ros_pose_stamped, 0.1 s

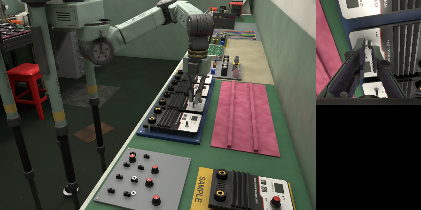R 639 -85 874, 0 0 -100, -99 16 0, 10. Base. Camera 735 -927 1264, -24 86 -45, 96 26 0
pose: {position: {x: 0.6388, y: -0.0846, z: 0.8735}, orientation: {x: -0.647, y: 0.762, z: -0.002, w: 0.000}}
gripper: {position: 0.0105}
base: {forward: 0.0000, left: 0.0000, turn_left: 0.000}

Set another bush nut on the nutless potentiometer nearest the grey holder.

pose: {position: {x: 0.6379, y: -0.0838, z: 0.8699}, orientation: {x: -0.646, y: 0.764, z: -0.001, w: 0.000}}
gripper: {position: 0.0097}
